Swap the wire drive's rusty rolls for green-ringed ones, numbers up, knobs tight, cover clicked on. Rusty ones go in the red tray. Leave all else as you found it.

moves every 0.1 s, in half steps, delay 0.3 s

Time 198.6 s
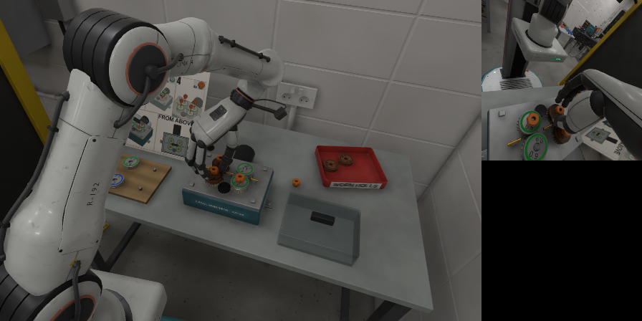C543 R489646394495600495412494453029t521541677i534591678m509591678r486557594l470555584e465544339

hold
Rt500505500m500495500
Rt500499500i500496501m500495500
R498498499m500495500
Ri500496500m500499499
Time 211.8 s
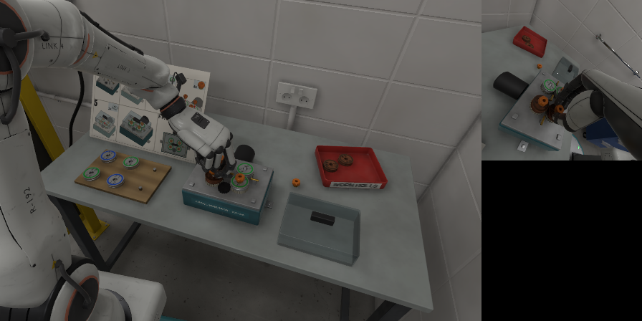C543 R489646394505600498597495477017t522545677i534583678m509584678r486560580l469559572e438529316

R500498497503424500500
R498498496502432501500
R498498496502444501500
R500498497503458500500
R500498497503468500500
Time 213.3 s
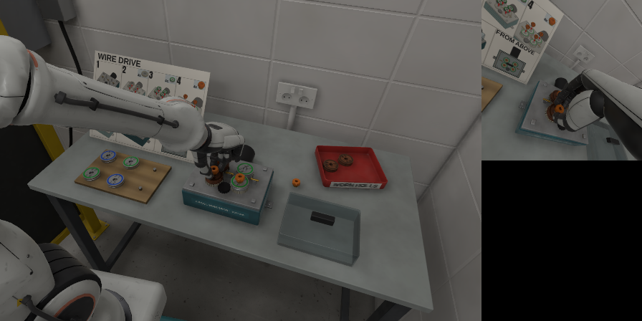C543 R488645394503600505546494588017t522546677i534584678m509585678r486560580l469559572e430527286

R498498499500474500500
R500500500500466500500
R500498500500458500500
R501498498502450501500
R501498498500438503500
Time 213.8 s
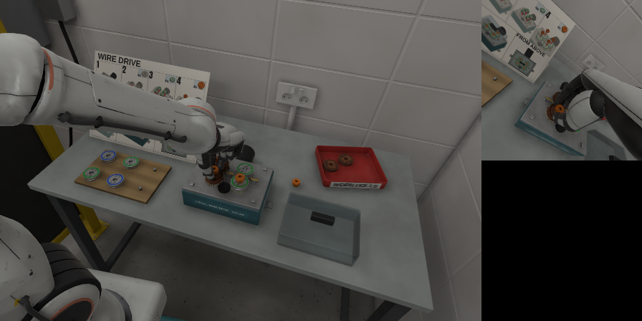C543 R488645394502600506526494596017t522546677i534584678m509586678r486560580l469559572e431526289

R503500500499428502500
R502502501499418502500
R501502498499406502500
R503502500497400503500
R502502501497392503500
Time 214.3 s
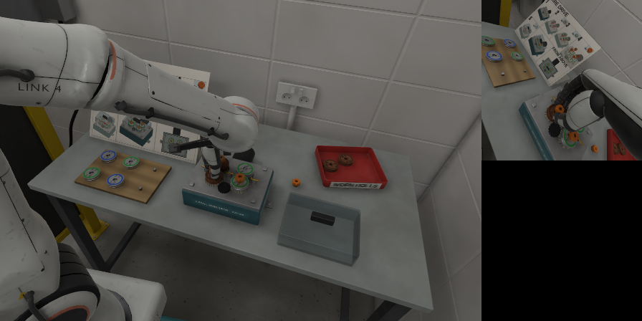C543 R488645394499600506468494595017t522546677i534584678m509585678r486560580l469559572e440526299

R502498501497398503500
R500486500495424503500
R510476503495456503500
R536472509
R565476515497502500500
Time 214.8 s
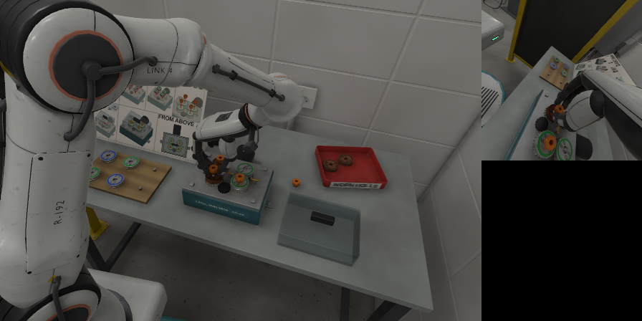C543 R489644394495600504405494531017t522546677i534584678m509585678r486560580l469559572e460534319

R590488523496510499500
R590504526497512500500
R567520516498510499500
R536524507
R512514502
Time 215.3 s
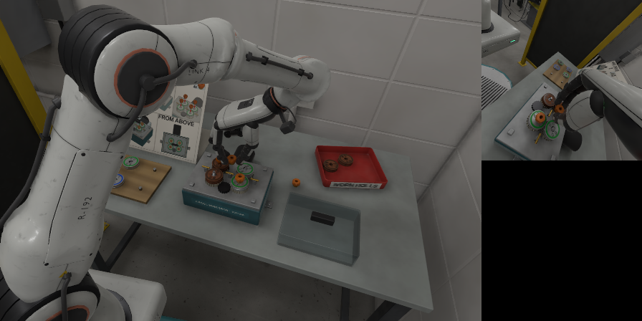C543 R504638399493600502403493523017t521546677i534584678m509585678r486560580l469559572e470540328

R501504498
hold
hold
R498500499
R498504499
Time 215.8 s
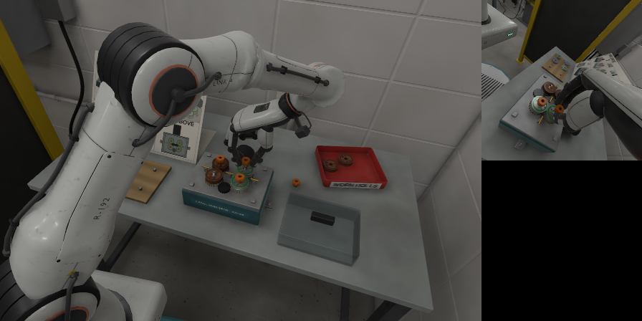C543 R511642401494600502404493526017t521546677i534584678m509585678r486560580l469559572e476546331

R498508499
R498510499
R498510499
R500510497
R500508497
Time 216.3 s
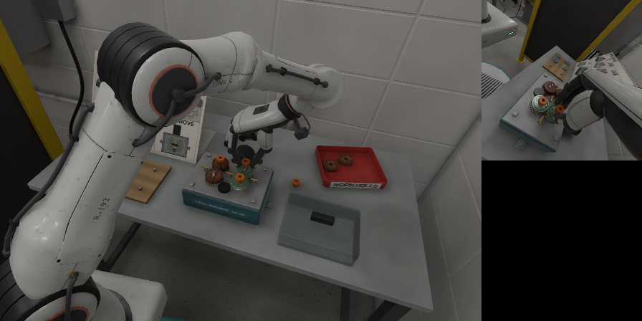C543 R511644401494600502404494526017t521546677i534584678m509585678r486560580l469559572e476546331

hold
hold
R497502497501544498500
R497502497500588497500
R498502496501604498500
R498502496503604500500
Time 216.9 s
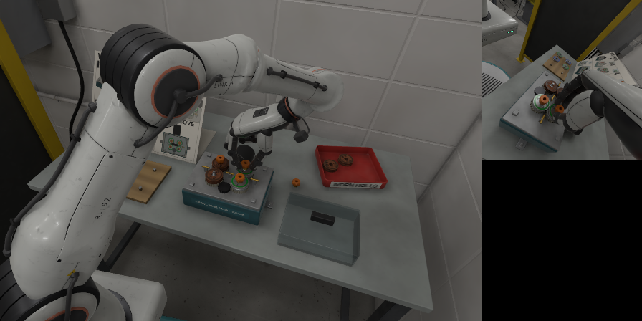C543 R511645401494600502404494526017t521546677i534584678m509585678r486560580l469559572e477546332

R498500496504600498500
R497500497503596497500
R497502497501588496500
R497500497501576496500
R498500499501568496500
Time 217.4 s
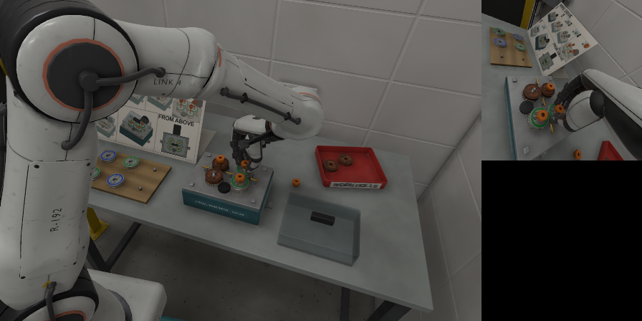C543 R511646401497600505461494592017t521546677i534583678m509585678r486560580l469559572e460532314

R498502499501556496500
R500502497501544496500
R500502497500536497500
R500500497500530497500
R500500497500524497500
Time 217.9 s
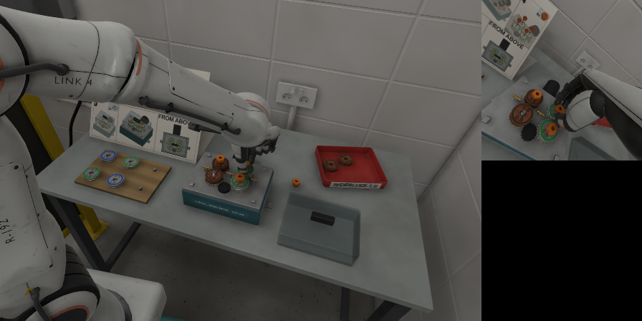C543 R510646401501600506529494595017t521546677i534583678m509585678r486560580l469559572e444527303

R501500498501520498500
R501502498500518500500t502513496i499492497m499493498r499501499
R500502497498516499500
R501500498498516499500
R498502499500516500500
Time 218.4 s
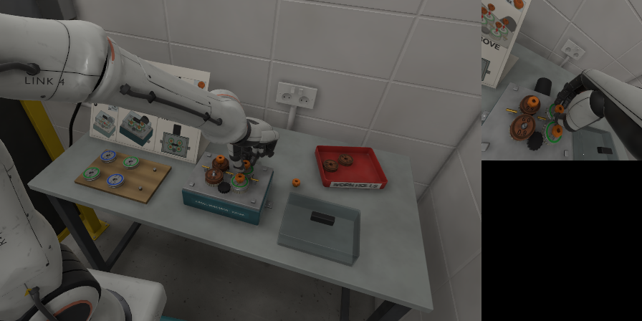C543 R510646401503600505552494585017t521546677i534584678m509585678r486560580l469559572e440527300

R500500500500516500500
R501500498500520500500
R501500498500522500500
R500500497498526499500
R501500498498534499500
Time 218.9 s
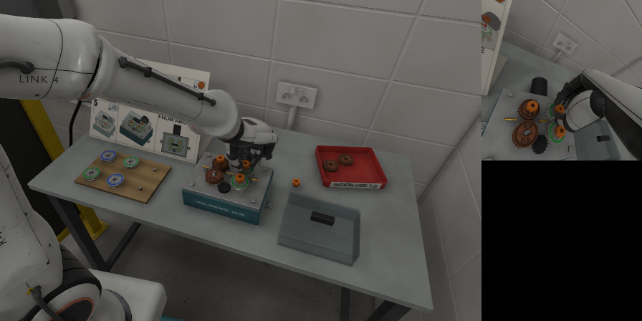C543 R510646401504600505566494575017t521546676i535583678m508585678r485561579l469559572e439526300

R500500500500538500500
R500500500500552500500
R500500500498570499500
R502500501498580499500
R502500501497586500500
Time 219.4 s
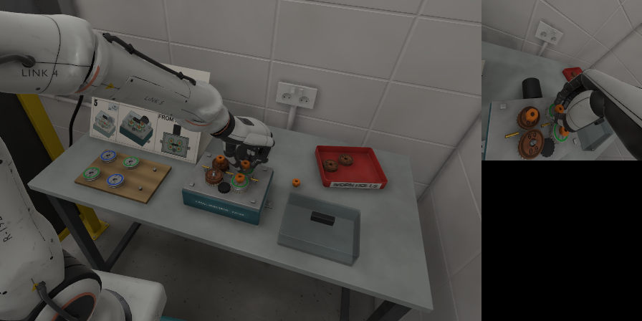C543 R510646401505600504585494553017t522546676i535583678m508585678r485561579l469559572e439527302

R500500500497588500500
R500500500497592500500
R503498500499596502500
R503498500499600502500
R501500498499604502500
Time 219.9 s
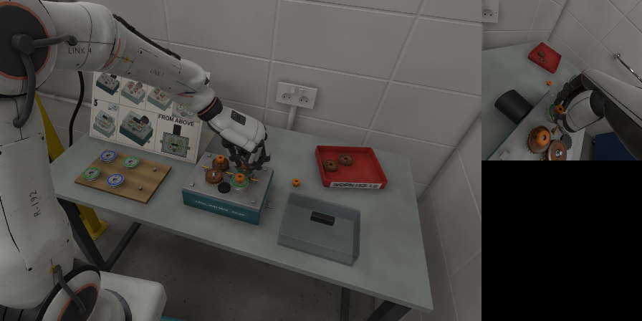C543 R511646401507600500598494480017t522545676i535583678m508584678r485561579l469559572e444530319

R501500498497606503500
R503498497499608504500
R503500497500610503500
R503500497500610503500
R503500497502610504500
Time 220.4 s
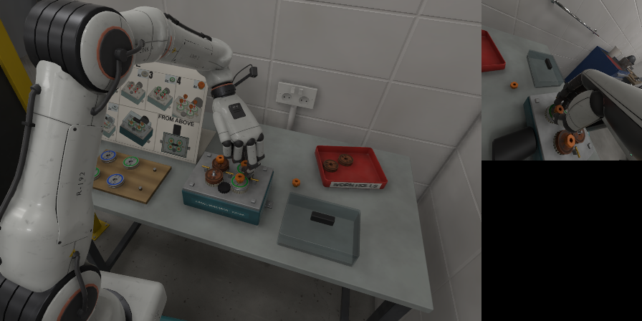C543 R511645401504600495539494408017t521544677i535582678m508584678r485561579l469559572e455544344

R501498496503606503500
R501498496503602503500
R501498496503596503500
R500498497506588502500
R500496497506556502500t504515496
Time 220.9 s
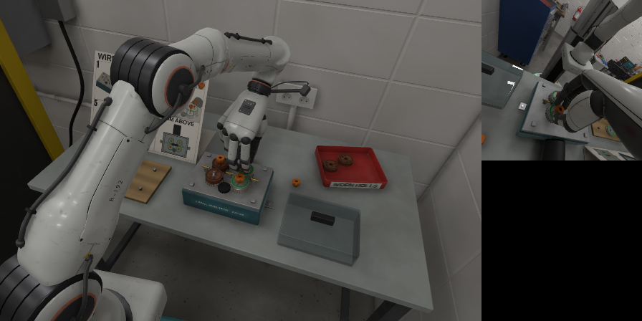C543 R511646401498600494441494420017t521545677i534582677m508584678r485561579l469559572e472558351

hold
R498498499504502501500
hold
hold
R498496499t503512497i498495498m500495498
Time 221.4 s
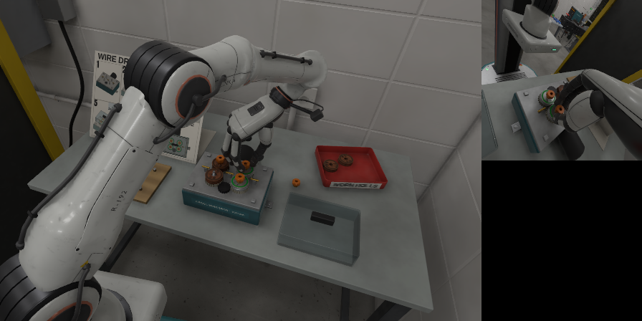C543 R511646401495600497405494469017t520545676i534582677m508584678r485561579l469559572e478555344

R498494499502490501500t501505499i499498499m500498499
R498488499502462501500t500499500i500501500m500501500
R498482499502432501500t500499500
R497486500500416500500t500498500i500502500m500502500
R496494502500408500500t500498500i500503500m500503500
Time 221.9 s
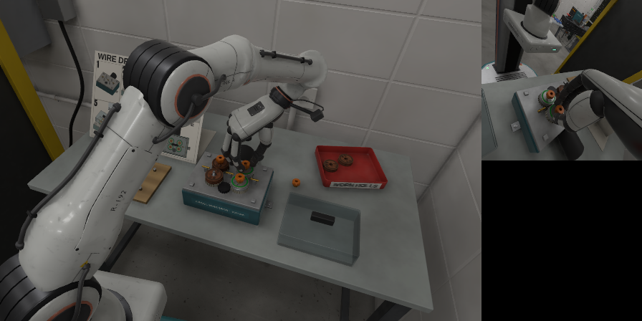C543 R511646401495600497406494467018t521544677i534582677m508585678r485561579l469559572e478555344

R496500502498400499500t500496500i500506500m500506500r500499501l500499501
R497498500498394499500i500506501r500498506l501498505
R497498500498390499500t501500500r500498505l500498504
R496498499497388497500i500503501m501501500r500498509l501498508
R496496499497388497500r500500506l500499505
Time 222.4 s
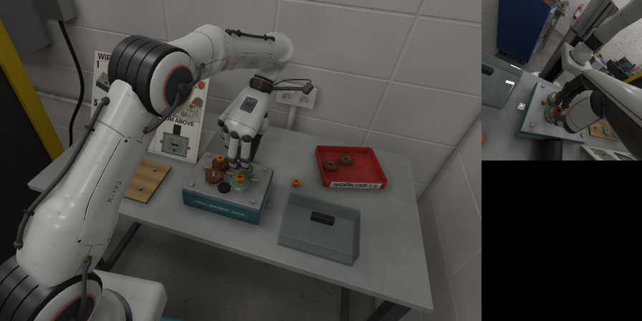C543 R511643401497600496457495410025t521541677i534586677m508589678r485561580l469559572e469555350

R497496500498388499500t500501500r500500505l501500504
R496496499500392500500r500500503l501500502
R496496499500396500500r500500503l501500502
R497496497501402498500l500500502
R497498497503406500500r500499502l500500502
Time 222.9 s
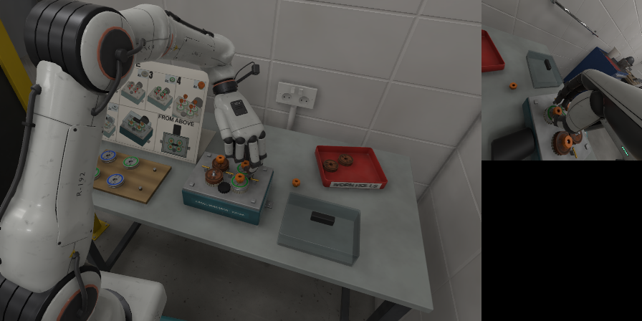C543 R511643401503600495557494418029t521541677i534591679m509592678r486558590l469556581e452541339

R495498496503408500500l501499502
R495498496503410500500l501499501
R498498496502414501500
R498498496503426503500
R498498496504440501500
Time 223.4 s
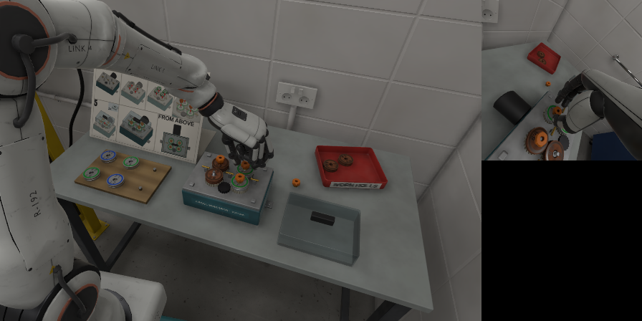C543 R511643401506600499600494498029t521541677i534591679m509592678r486557593l469556584e442529314

R498496499504450501500
R498496499504460501500
R501496498504470501500
R501496498503476500500
R503496500503478500500
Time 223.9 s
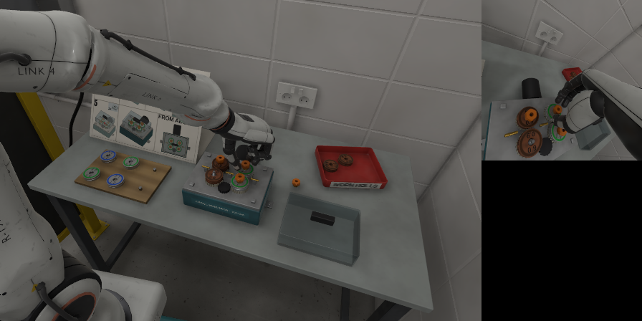C543 R510643401505600502580495560029t521541677i534591679m509592678r486557594l470555584e439526300

R501498498502480501500
R501498498502482501500
R500498500502484501500
R500500500500482500500
R501500498500480500500
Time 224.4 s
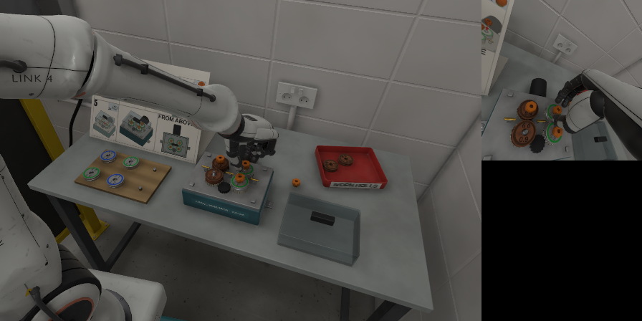C543 R510643400504600504563494578029t521541677i534591679m509592678r486557594l470555584e439526299

R501498498502478501500
R500498500502476501500
R500498500500470500500
R501498498500464500500
R501498498502456501500
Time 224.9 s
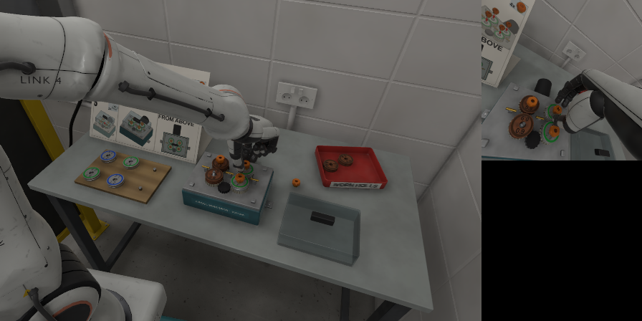C543 R511643400503600505548494588029t521541677i534591679m509592678r486557594l470555584e440526300

R500498500502446501500
R501500498502438501500
R501502498500424503500
R501502498499414502500
R503502497499410502500
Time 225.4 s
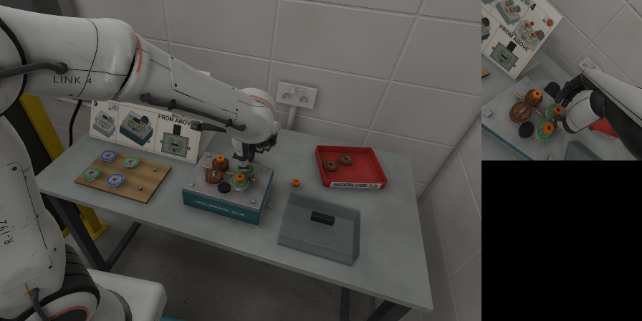C543 R510643401502600506511494599029t521541677i534591679m509592678r486557594l470555584e446527304

R503500497497404503500
R501504498496398505500
R501514498495398503500
R501518498496414502500
R501512498495456503500
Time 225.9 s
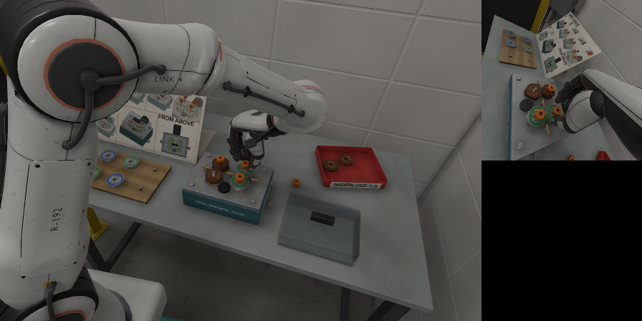C543 R511642401498600506435494575029t521541677i534591679m509592678r486557594l470555584e465535318

hold
R498500496
R497500497498500499500
hold
hold
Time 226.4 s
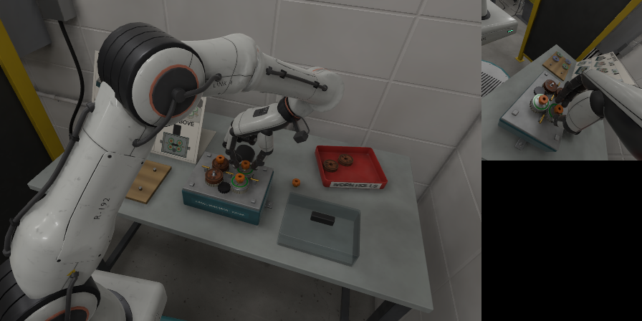C543 R511645401494600503404494526029t521541677i534591679m509592678r486557594l470555584e476546331

Rt500505500i499494500m500494500
Rt500506500i499493500
Ri500493500m500494500
Rt500500499i500493499m500494499
Rt500504499i500497499m500497499
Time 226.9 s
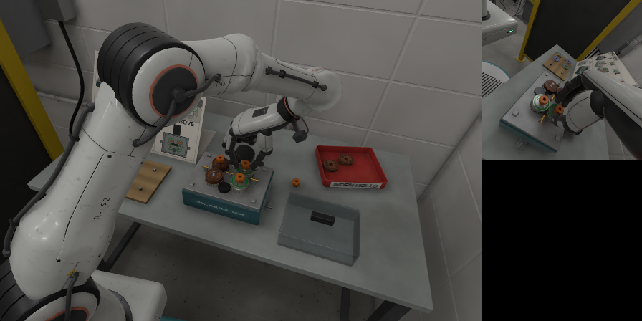C543 R511645401495600502404494526027t521542677i534590679m509591678r486557594l470555584e476546332

Rt501510497i499496498m499496497r500500497l500500498
Rt501516496i499495498m499495497r500500496l501500496
Rt501516496i499494498m499494497r500500496l501501496
R498498499500516500500i499493498r500500496l501501496
R497498497500556500500r500500496l501501496
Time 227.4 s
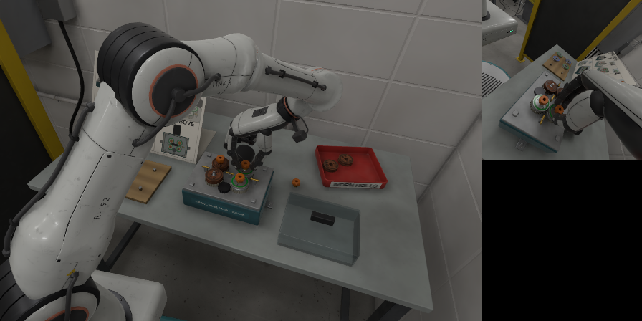C543 R511645401495600502404494526019t521544677i534584678m509585678r486557593l470555584e476546332

R497496497500590500500i498493498m500493498r500501496
R497496497503602500500m500494498r500501496l500501497
R497496497504600498500t502514496r500501496l500501497
R497496497503598497500
R497498497503594497500r500501496l500501497
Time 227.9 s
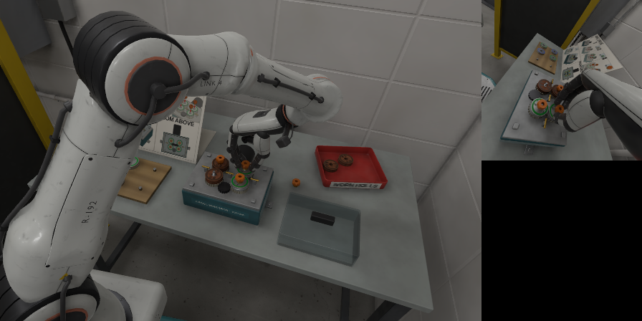C543 R511646401495600502421495560017t521546676i534584678m508585678r486557586l470557578e471540324

R497498497504584495500
R497496497501574496500
R498496499501564496500r499502499l500501499
R498498499501552496500
R498498499500542497500
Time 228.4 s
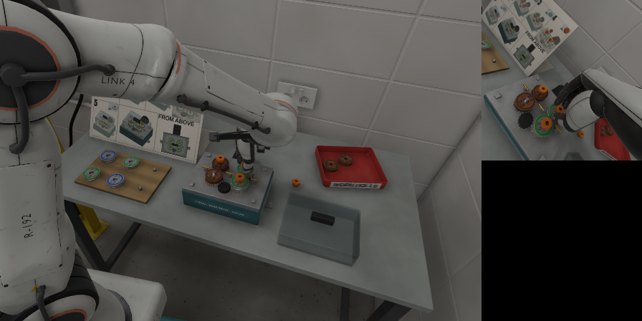C543 R510646401499600506498494600017t521546676i534584678m509585678r486558581l469558573e451529308

R498498499500534497500r500502499
R500498497500526497500
R500498500500522497500
R500498500500520497500
R500498497498518499500
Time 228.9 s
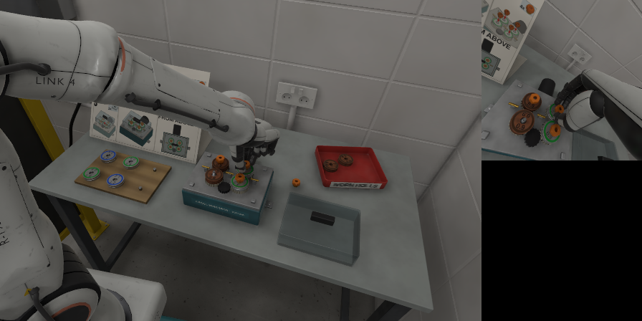C543 R510646401502600506544494589017t521546676i534584678m509585678r486560580l469559572e442527301

R501498498500516500500
R501498498500516500500
R501498498500518500500
R501498498500518500500
R501498498498520499500
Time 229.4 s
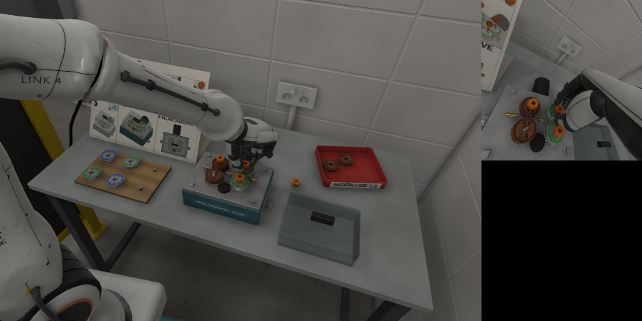C543 R510646401504600505560494580017t521546676i534584678m509585678r486561579l469559572e440526300

R501498498498522499500
R500498497500528500500
R501498498500538500500
R501498498498544499500i498491497
R500498500498558499500
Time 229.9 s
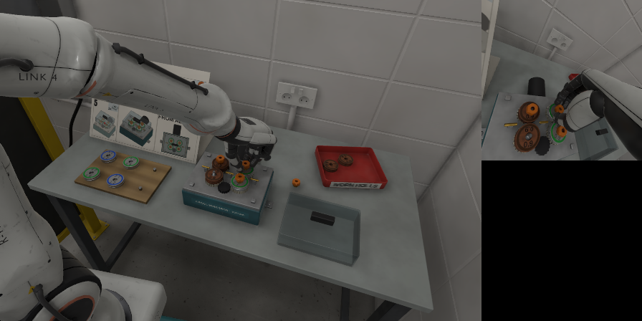C543 R510646401504600504573494568017t521546676i534584678m509585678r486561579l469559572e439526300

R500498500498576499500
R501498498498586499500
R501498498498588499500
R501498498497592500500
R501498498496594502500
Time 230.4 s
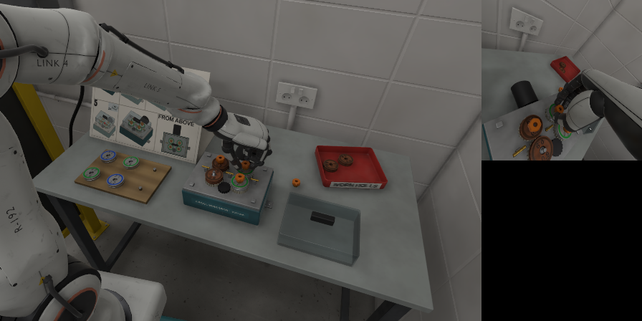C543 R510645401506600502597494522017t522546676i534584678m509585678r486561579l469559572e441527308

R501498498499598502500
R501498498499604502500
R503498497497608503500
R503498497497608503500
R501498496500610503500
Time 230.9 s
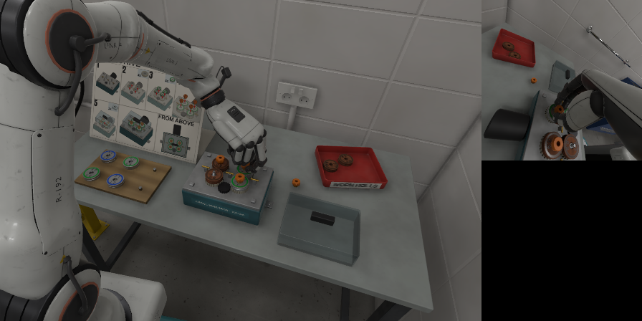C543 R511645401506600498578494438017t521545677i534584678m509584678r486561579l469559572e448536333

R501500496502610504500
R501500496502610504500
R501498496502606504500
R501498496503602503500
R500498497503598503500
